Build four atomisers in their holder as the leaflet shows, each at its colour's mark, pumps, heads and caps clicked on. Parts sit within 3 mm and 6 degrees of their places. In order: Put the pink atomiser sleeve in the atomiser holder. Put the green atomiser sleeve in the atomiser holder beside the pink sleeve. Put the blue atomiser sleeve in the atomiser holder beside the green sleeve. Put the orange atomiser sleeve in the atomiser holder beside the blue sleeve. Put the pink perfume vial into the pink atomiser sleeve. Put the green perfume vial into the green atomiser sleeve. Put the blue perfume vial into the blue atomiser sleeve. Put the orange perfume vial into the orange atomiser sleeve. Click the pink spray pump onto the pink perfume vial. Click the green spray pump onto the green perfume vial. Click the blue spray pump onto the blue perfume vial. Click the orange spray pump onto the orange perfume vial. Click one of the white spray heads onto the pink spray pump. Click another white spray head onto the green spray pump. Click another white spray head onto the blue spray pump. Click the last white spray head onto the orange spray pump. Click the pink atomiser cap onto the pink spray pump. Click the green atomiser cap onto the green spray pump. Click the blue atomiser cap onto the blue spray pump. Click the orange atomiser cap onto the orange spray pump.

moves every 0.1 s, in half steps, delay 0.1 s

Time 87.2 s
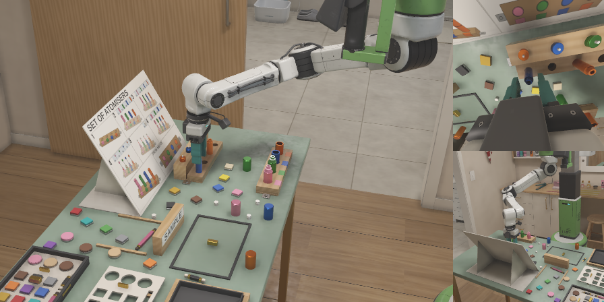C530 R482738650500600500527500596039e563668676

R500506500
hold
hold
R502500499500500500462
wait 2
R501498502
hold
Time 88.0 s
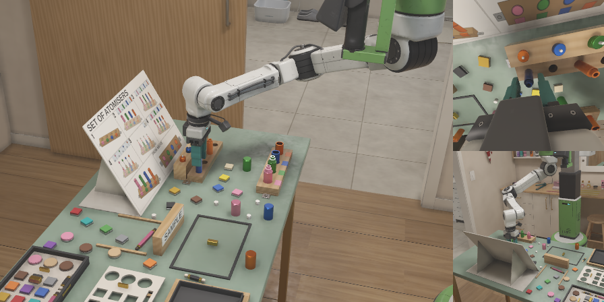C530 R482739650500600500527500596036e563668676

hold
hold
hold
hold
hold
R500482500
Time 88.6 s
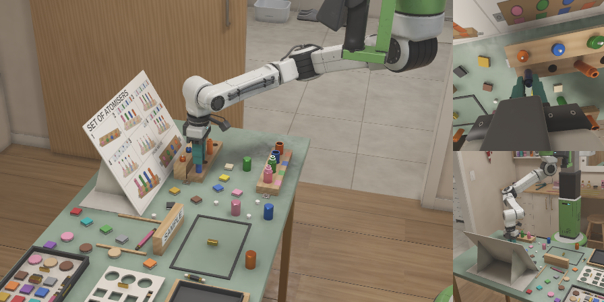C530 R482739650500600500527500596019e563668676

R502462499
R514444503
R532436508
R559442516e551478543
R587456520e576484550
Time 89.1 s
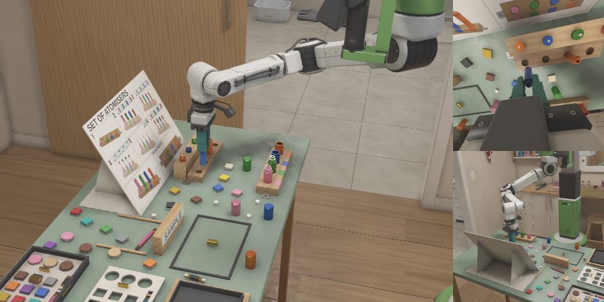C530 R489726652499600500527500596019e570663683

R602470524e592496548
R606482524e598502541
R609488525e602502535
R609490525e606500529
R609490525e610498523
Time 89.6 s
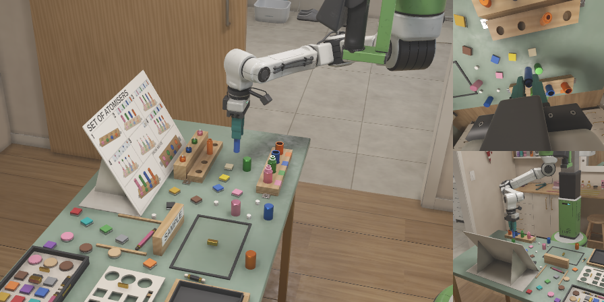C530 R517720659499600500527500596019e596663693

R607492526e608498515
R596496522e599498508
R580502518e583498502
R553510512e558500499
R532512508
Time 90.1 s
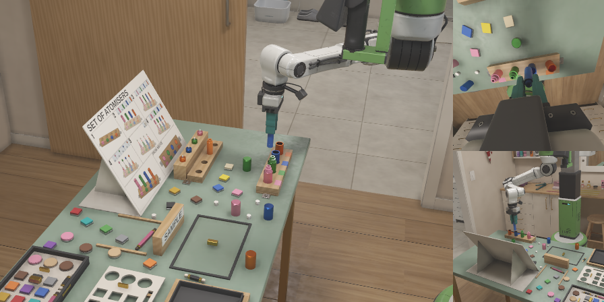C530 R540720664499600500527500596019e620663695

R514510503
hold
R500500500
hold
R500500500
R504510500
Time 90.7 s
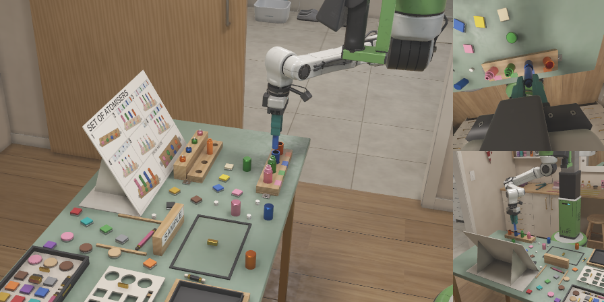C530 R542721664500600500527500596019e622663695

R506518499
R506522498
R502526499
R500532500
R500536500
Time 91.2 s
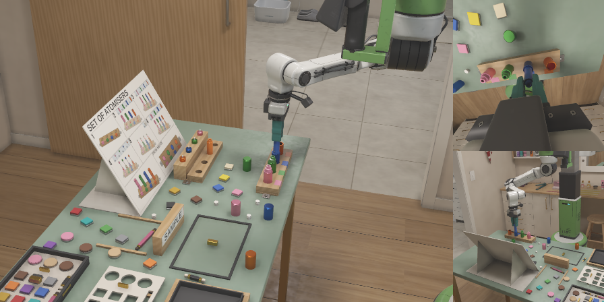C530 R543728664500600500527500596019e624667693

R500538500
R500538500
R500532500
R500524500
R500512500
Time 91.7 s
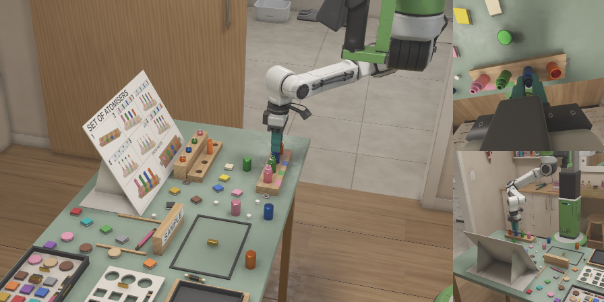C530 R543737664500600500527500596019e624671691

hold
hold
R502500499500500500514
hold
hold
hold
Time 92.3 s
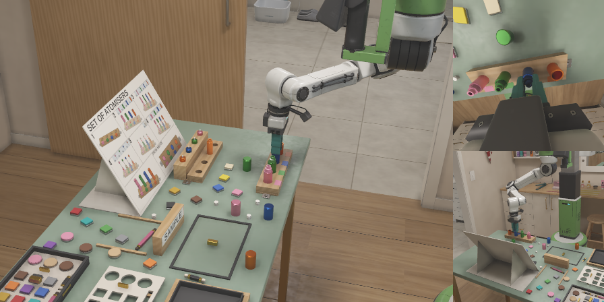C530 R543738664500600500527500596021e624671691

hold
hold
hold
hold
R500480500500500500506
R496462500
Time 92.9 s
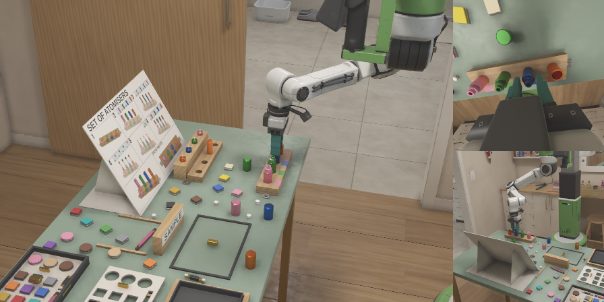C530 R543736664500600500527500596033e624671691

R476452506
R453452513e452472516
R424464521e428472515
R403478526e412480507
R393490530e404486500
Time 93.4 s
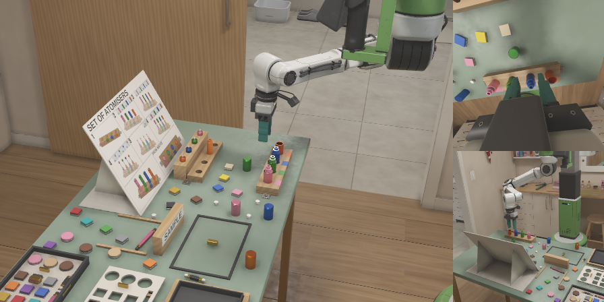C530 R527726668500600500527500596039e609665694

R391496531e404486493
R391500529e405488486
R393504528e407486481
R399516528
R411530527
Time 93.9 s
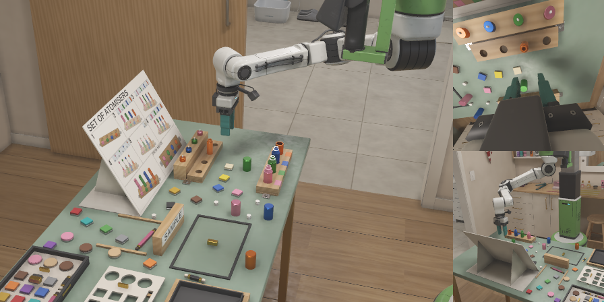C530 R499727676501600499527500596039e583661690

R441544519
R472552510
R491546504
R498534501
R501518502
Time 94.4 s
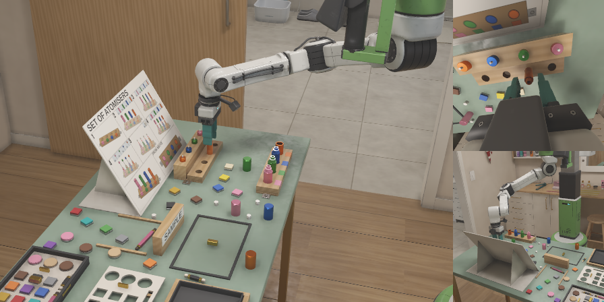C530 R490738679500600500527500596039e575666684

hold
hold
hold
R502500499500500500462
hold
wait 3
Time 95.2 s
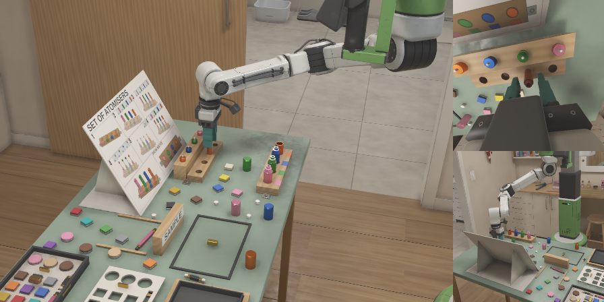C530 R490739679500600500527500596038e575666684

hold
hold
hold
hold
hold
R500482500e501486506
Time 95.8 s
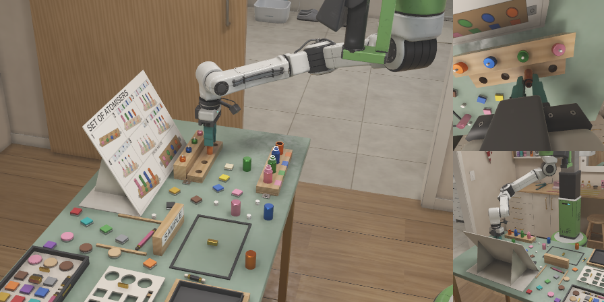C530 R490739679500600500527500596019e575666684

R502464499e505478511
R511448500e514474518
R524440501e527476523
R553442501e555480531
R581454500e578486534
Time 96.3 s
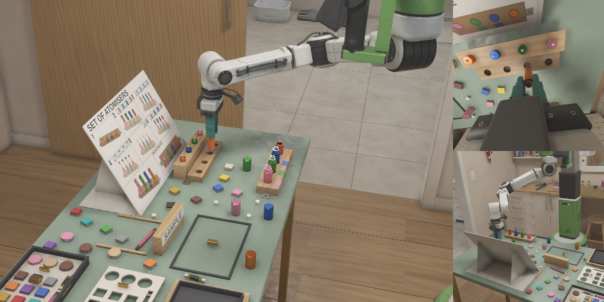C530 R494728679500600500527500596019e582660690

R598468500e594496532
R604480499e600502525
R606486498e599502519
R606488498e599500512
R604492499e598500506
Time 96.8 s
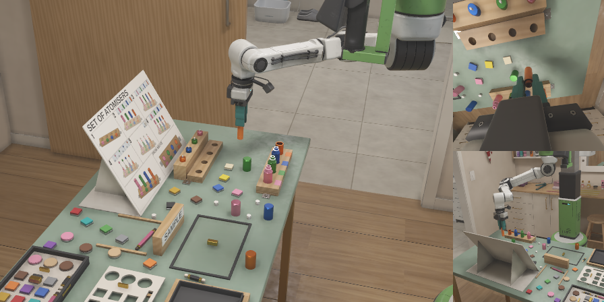C530 R521720679499600500527500596019e608660696

R602494500e598500500
R591498498e587500495
R574502499
R549508499
R528512499
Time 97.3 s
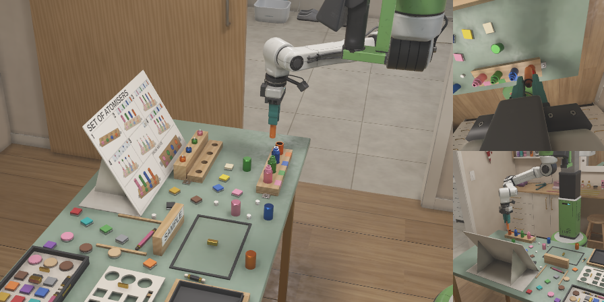C530 R544720679500600500527500596019e629661695

R511510500
hold
hold
hold
R504510498
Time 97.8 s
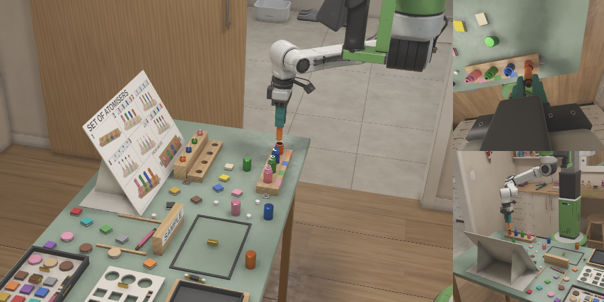C530 R546721679500600500527500596019e631661694

R506520498
R506524498
R503524501
R500530500
R500536500
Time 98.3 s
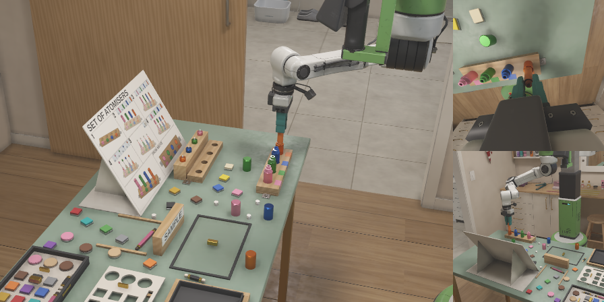C530 R547728679500600500527500596019e632665692

R500540500
R500538500
R500532500
R500522500
R502512499
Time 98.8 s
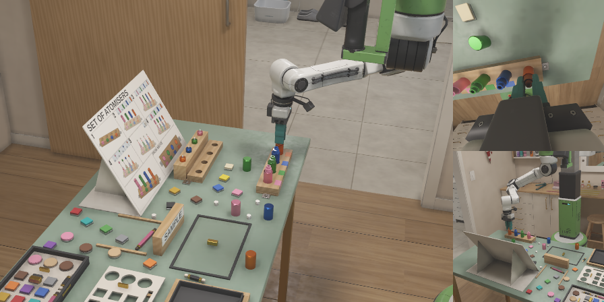C530 R547737679500600500527500596019e631670690

hold
hold
R500500500500500500514
hold
hold
hold
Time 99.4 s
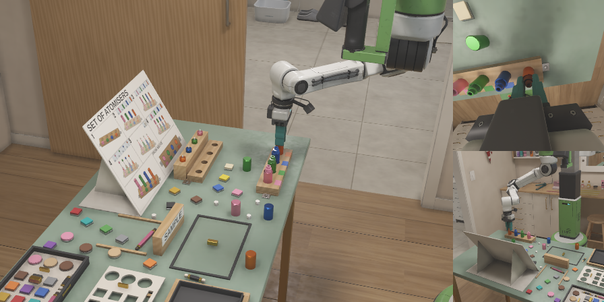C530 R547738679500600500527500596027e632670690

hold
R500498500
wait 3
R500482500500500500495
R498464501e498476512
R484450504
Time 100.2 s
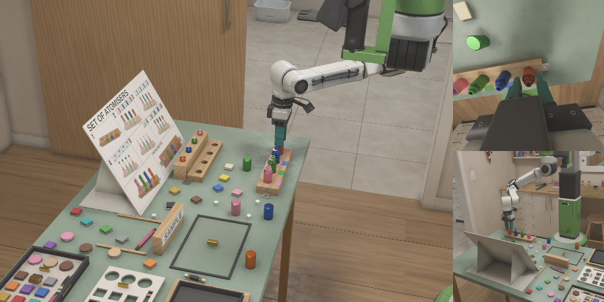C530 R547735679500600500527500596033e631668691

R466446508
R437460516
R411478525
R397496529
R395506529e400490501
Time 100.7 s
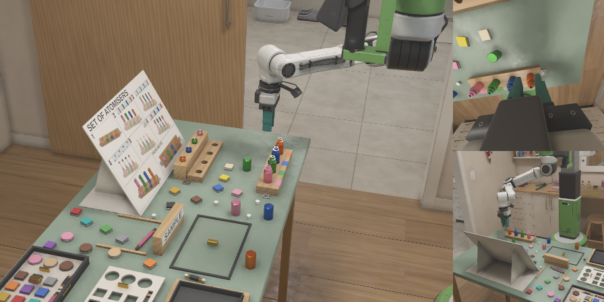C530 R531726683500600500527500596028e613663695

R395510529501500502500e400490495
R393510530e399492488
R393512530e396492481
R395512529e398490474
R397514529e396490466
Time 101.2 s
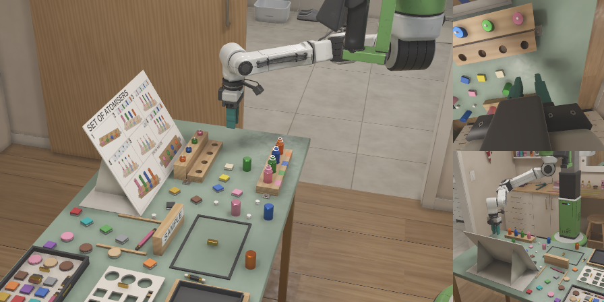C530 R503728691500600499527501596028e585660691

R401518529e397492457
R419524524e411496455
R442528518
R470530511
R490528507
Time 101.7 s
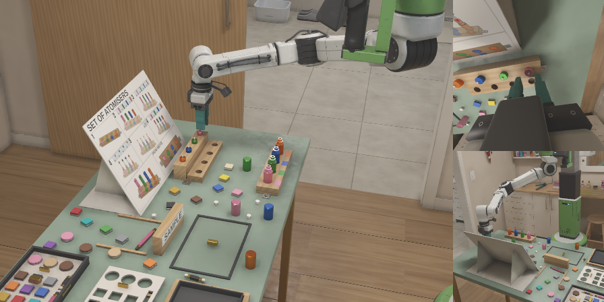C530 R482734697500600499527501596028e564660680

R500518504
hold
hold
hold
R502500499500500500473
hold
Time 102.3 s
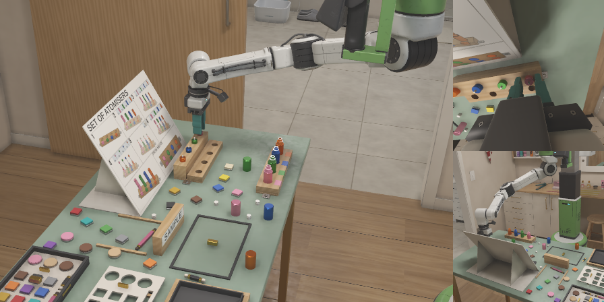C530 R481738697500600500527500596028e564661680

hold
hold
hold
hold
R500500500
hold
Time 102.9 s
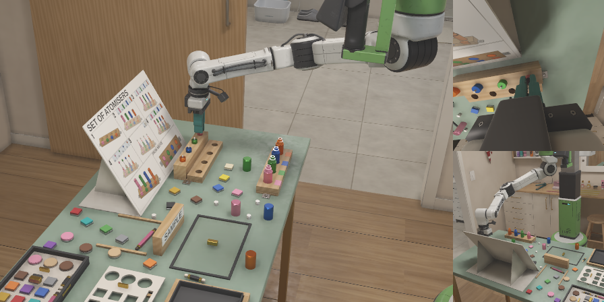C530 R481738697500600500527500596003e564661680

hold
hold
R500484500
R500466500
R501448502
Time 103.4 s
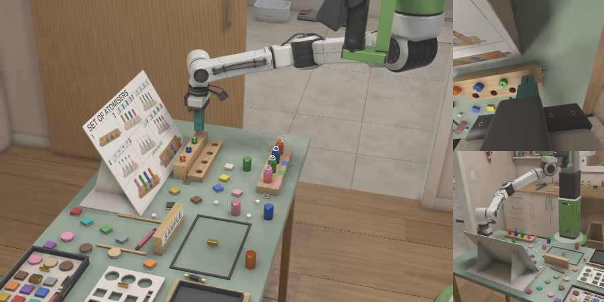C530 R481734697500600500527500596003e564660681

R502442499
R509436490e518468523
R517436480e527468528
R539446459e546482532
R555462435e559498531
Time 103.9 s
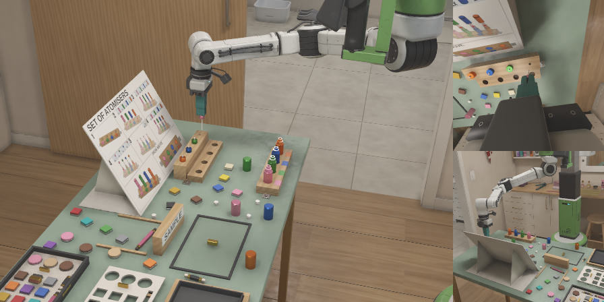C530 R485718692499600500527500596003e571653687

R566478424e562508528
R568490419e557514521
R570494418e555518516
R571496417e549518512
R571498417e543518508
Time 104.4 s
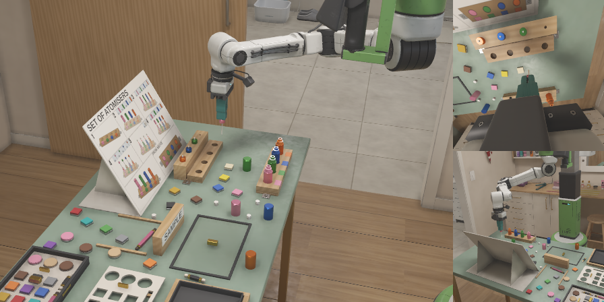C530 R503714671499600500527500596003e587656693

R570498418e537516506
R570496418
R570496418
R570498418
R568500419
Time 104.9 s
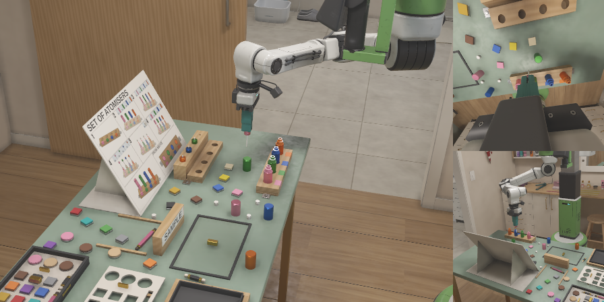C530 R522713649499600500527500596003e596661694

R561506428e511518495
R547508443
R532512463
R519514479
R509510490
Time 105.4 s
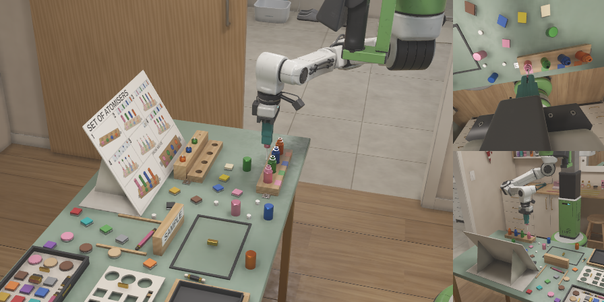C530 R533716636500600500527500596003e598666692

hold
hold
hold
R502506499
R506514498
R504522500
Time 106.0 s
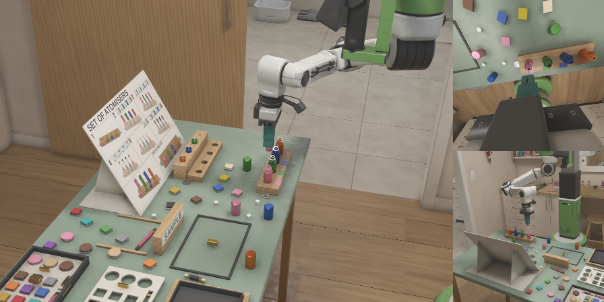C530 R534718635500600500527500596003e598667692

R503526501
R500530500
R499534498
R500538500
R500536500
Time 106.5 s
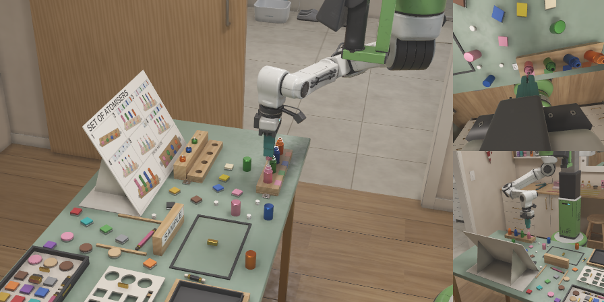C530 R534727635500600500527500596003e600672690

R500528500
R502520499
R500510500
hold
R502506499
